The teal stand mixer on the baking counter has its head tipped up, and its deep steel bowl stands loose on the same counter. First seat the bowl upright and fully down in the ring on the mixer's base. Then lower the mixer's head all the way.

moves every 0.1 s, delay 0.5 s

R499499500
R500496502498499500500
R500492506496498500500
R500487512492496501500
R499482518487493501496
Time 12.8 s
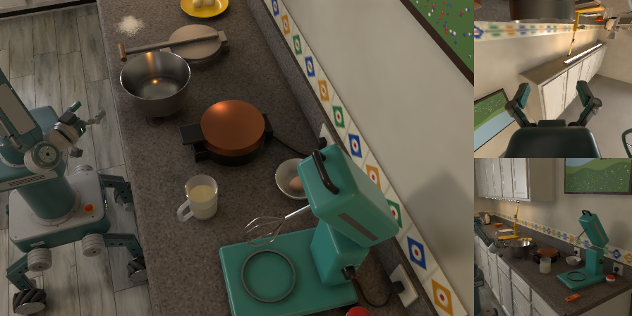C554 R403726451541508591409503541070

R498479523481490500500
R498480526475487499497
R497484525472485497500
R496490521472484495500
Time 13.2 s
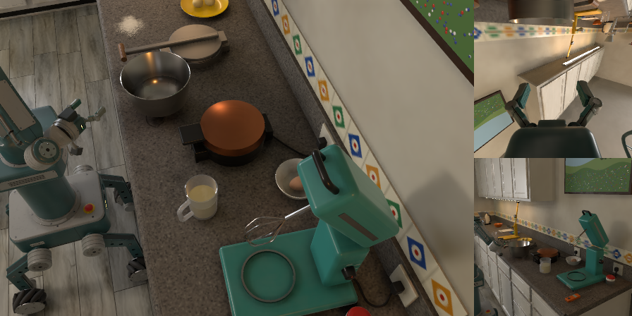C554 R403724453539512591408505538070

R496496516472484493500
R497499512472483492496
R499501509473483490500
R501502507474482489500
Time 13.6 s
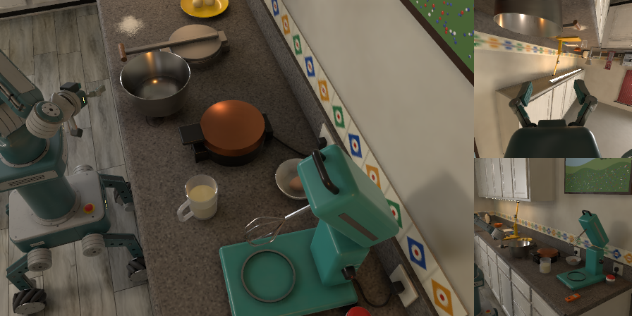C554 R402716463524540588403516519063

R503502505475482487500
R506502503476482486496
R508503503477481485500
R510505503478480484500
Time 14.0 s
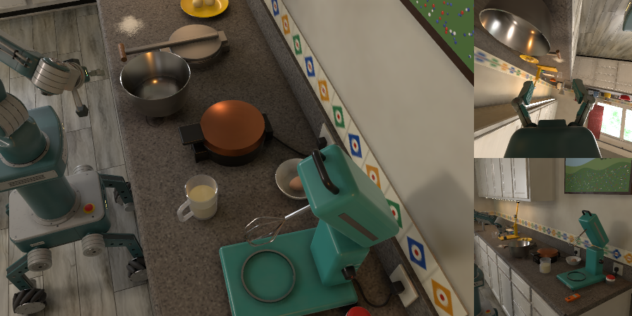C554 R401714470511573568405528485059

R512507505478480483500
R513510506479480482496
R514514508481480482500
R514519510482481482500
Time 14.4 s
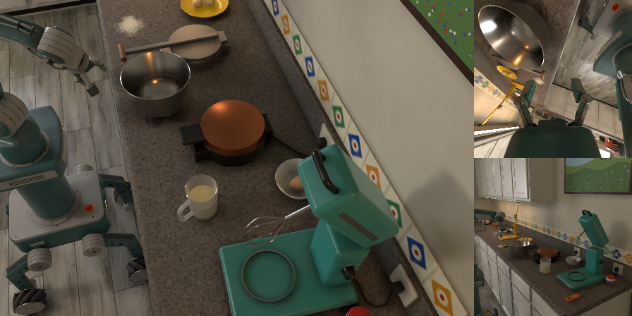C554 R403716472513591540421534448055

R513521511484483484500
R510520510488486486500
R506517508492490490500
R503513505495493493500
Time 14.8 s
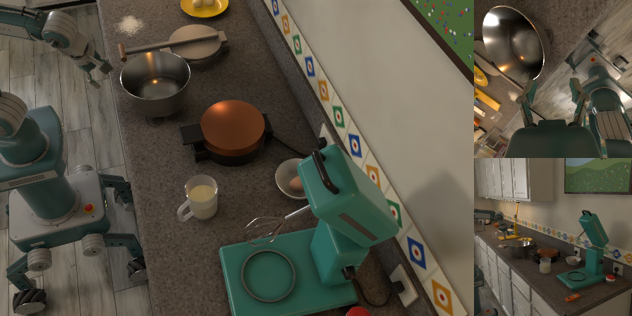C554 R409720475529594516451529418051

R502508502497496496500
hold
hold
hold
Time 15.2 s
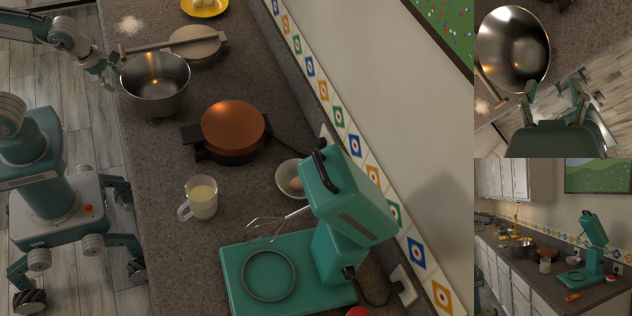C554 R414729480548588506478518404051

hold
hold
hold
R499498498
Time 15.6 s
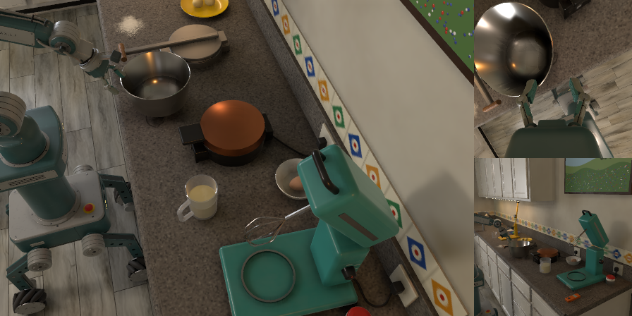C554 R415732481552586505484515402051

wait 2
R501499500500500500497
R504502500
R508506500500500500494
R515513499
R523520500500500499494
R528526500
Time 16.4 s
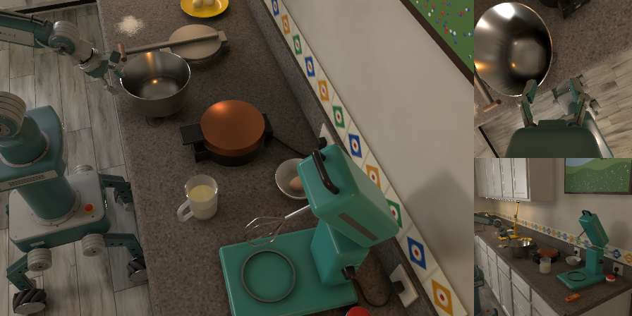C554 R415732481551586505484515403051

R529528500500501499494
R525527500
R519525501
R512518500
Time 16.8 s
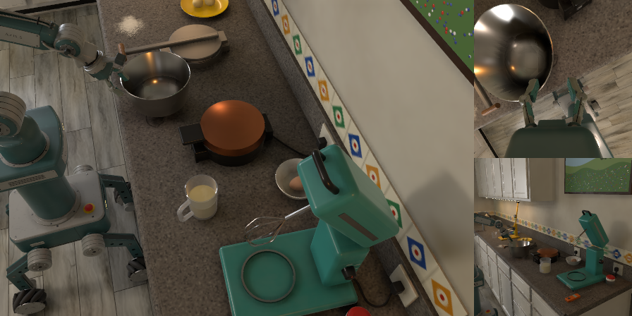C554 R419735481551586505484515402045

R507510500
R503504500
R501500499500500500497
R499498499
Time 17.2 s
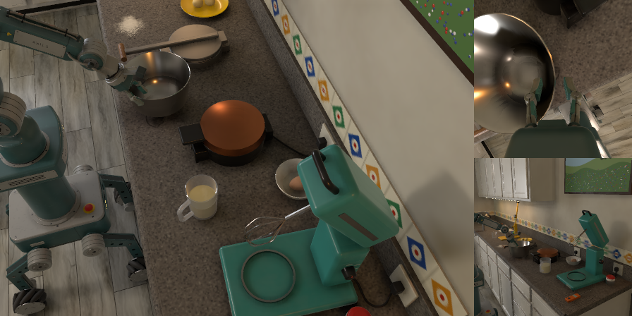C554 R431747482552585505483515403034

R499498499500500500467
hold
hold
hold
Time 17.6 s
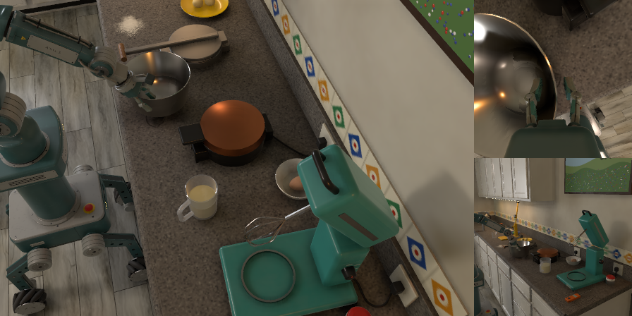C554 R435753483552585505483515403034

hold
hold
hold
R499496500502499499500
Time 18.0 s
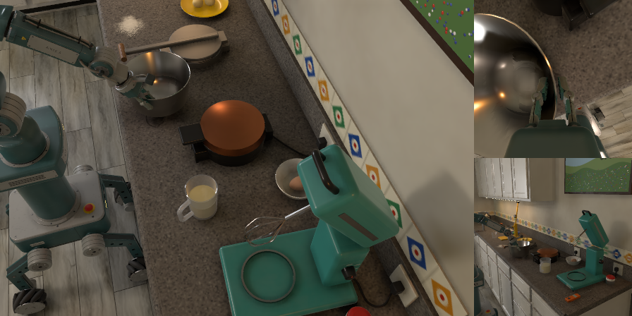C554 R435753482552585504483515403009

R499490500504499499500
R499479500505500499500
R499467500507501498500
R495456498507500498500
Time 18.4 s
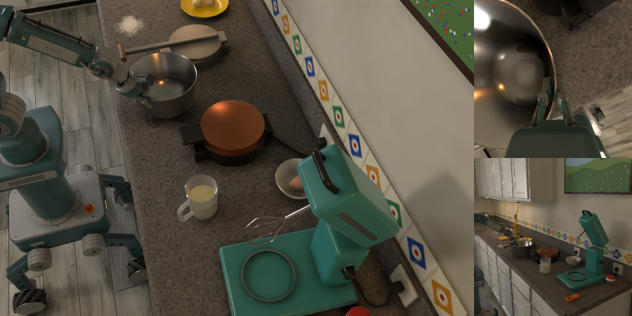C554 R435753482552585504483516403003

R490451495504500498500
R481455490
R473462486
R471469485
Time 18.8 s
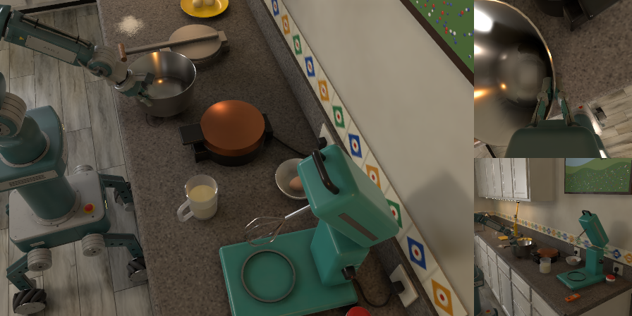C554 R435750482552585507484518403003

R474476487
R482483491
R488489494
R494494497
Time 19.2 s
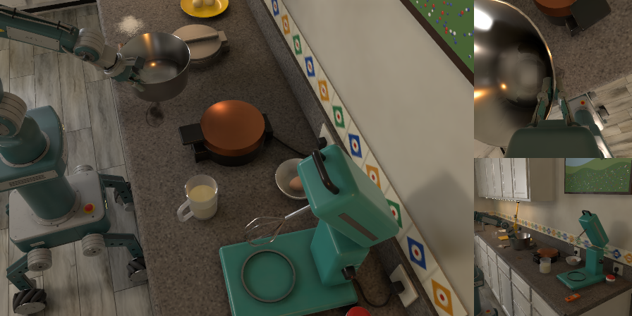C554 R430732480553584511484523404003

hold
hold
hold
R500497499503499499500 B500496500
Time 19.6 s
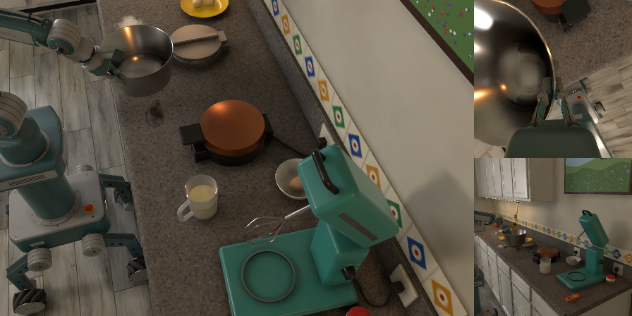C554 R420722474553584511484523404003

B500489500
B501481500
B501474500
R500498497 B502467500
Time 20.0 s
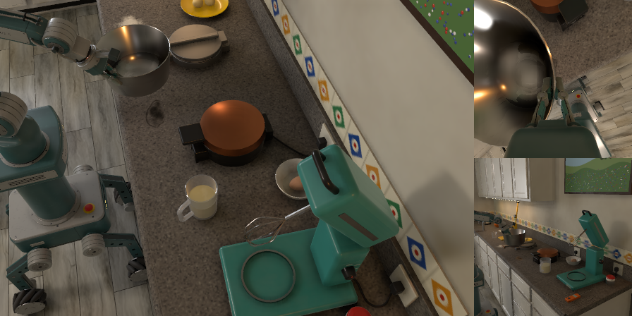C554 R419721474553584511484523404003

B502460500
R499498498503500499500 B502454500
B502449501
B502444501
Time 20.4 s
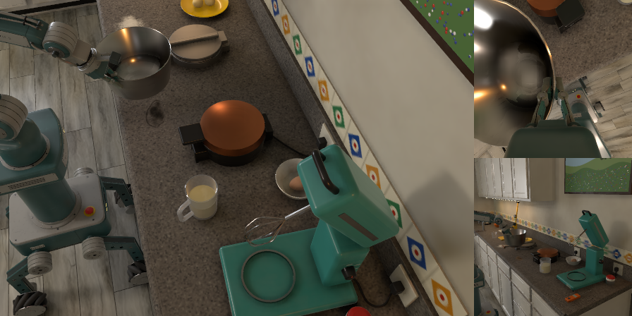C554 R420721469553584512485523404003

B502440500
B502436500
B503433500
B503430500
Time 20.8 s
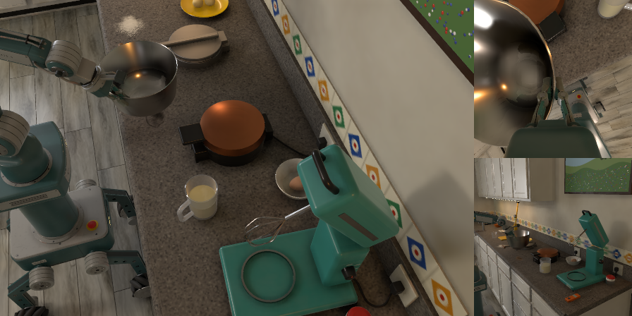C554 R427721451554584513485524404003

B503429501
B503429501
B503429500
B503431500
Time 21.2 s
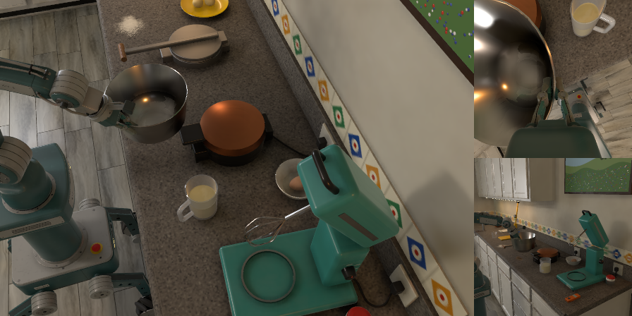C554 R436721426554584513485524404003

B502432500
B502435500
B503439500
B503443501
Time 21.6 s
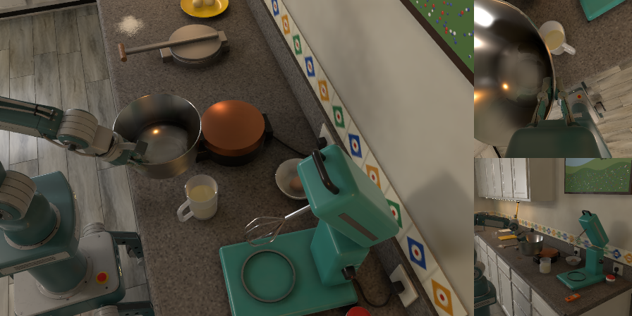C554 R446721397553584513485524404003

B502448501
B502453500
B502459500
B501466500
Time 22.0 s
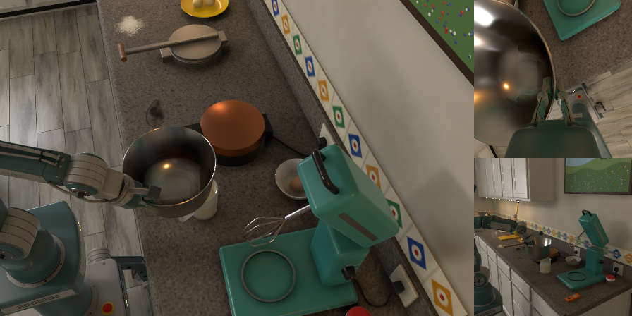C554 R456721369553583513485524404003

B501473500
B501481500
B500488500
hold
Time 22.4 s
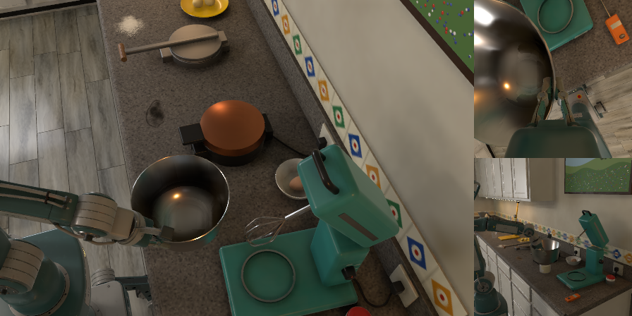C554 R464721348553584513485525404003

hold
R499497502
hold
hold
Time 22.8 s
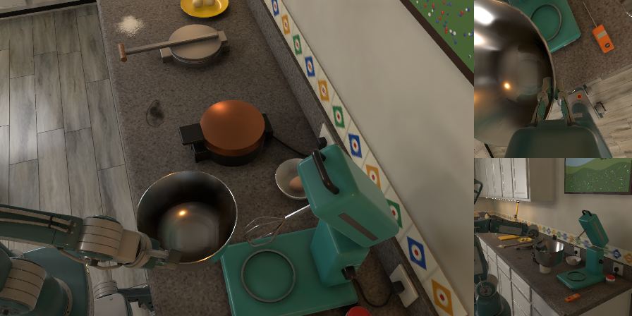C554 R468721338553584513485525404003

hold
hold
hold
R502501496
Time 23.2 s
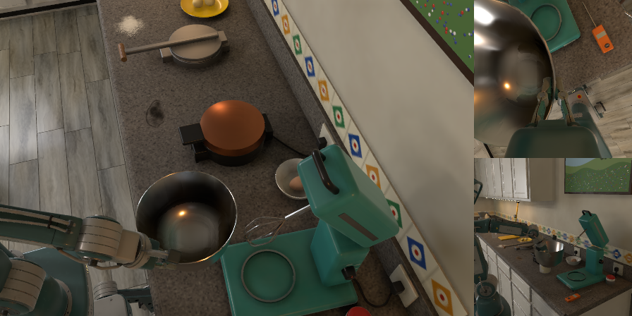C554 R468721338553583513485524404003

R506505491501500499500
R513511485500500500500
R519517480500500500500
R528521477500500500500
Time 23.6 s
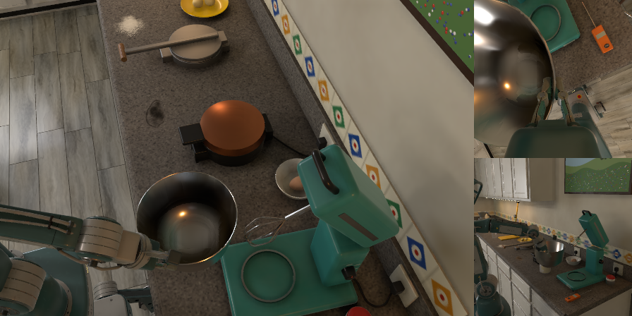C554 R468721338553584513485524404003

R535521476499500500500
R542519481
R546514486500501499500
R549508493
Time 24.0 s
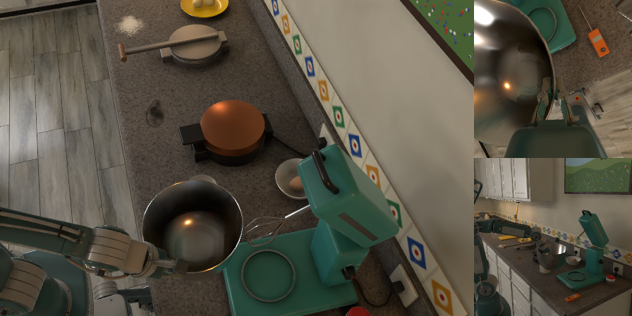C554 R472726333553584512485523404003

R549504499
R545504502
R537504503
R525503504
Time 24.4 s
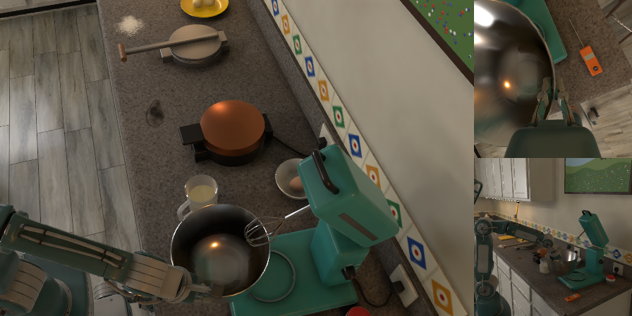C554 R489736325552585509485519403003

R514501504
R506498502
hold
hold
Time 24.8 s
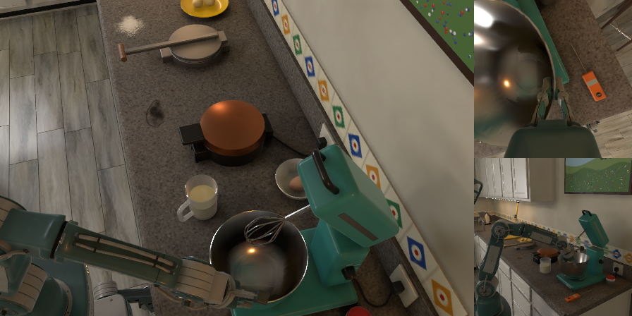C554 R510740324552585508484519403003

hold
hold
R498496501
hold
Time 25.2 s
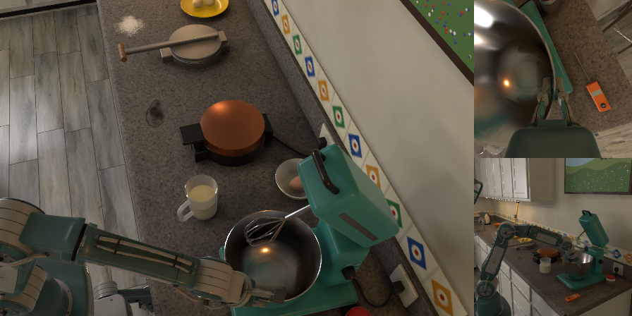C554 R516741326553585508484519403003

R498496501
R498496501
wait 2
R499500500
R499503500503499500500
R499505500
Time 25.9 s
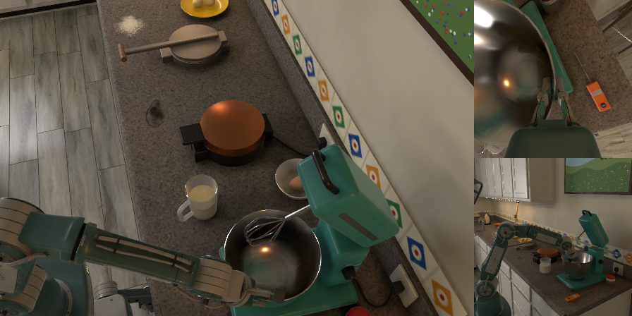C554 R516741326553585508484519403003

R499505500502500499500
R499505500
R498503500
R498500500
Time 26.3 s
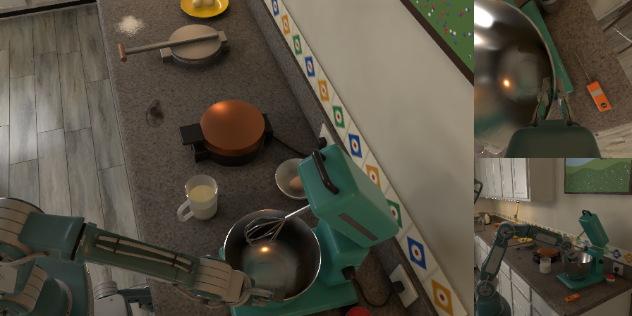C554 R516742326553585508485519403003

hold
R499498500
hold
R499499500500500500524
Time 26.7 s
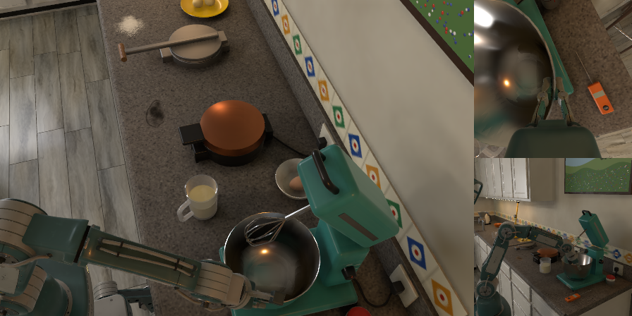C554 R516745326553585509485519403003

hold
hold
hold
R499498500500500500500
R497495499
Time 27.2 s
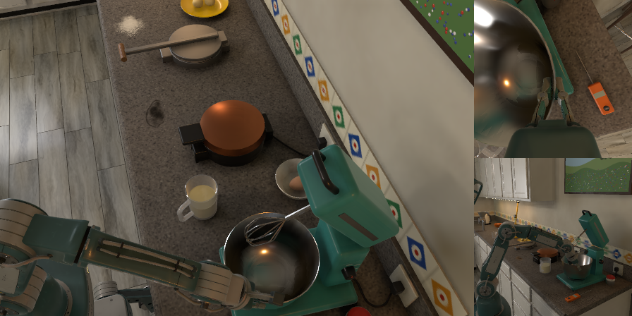C554 R516746326553585509485519403003

R493489499
R487479498
R482469498501501500500
R479459497504504498500
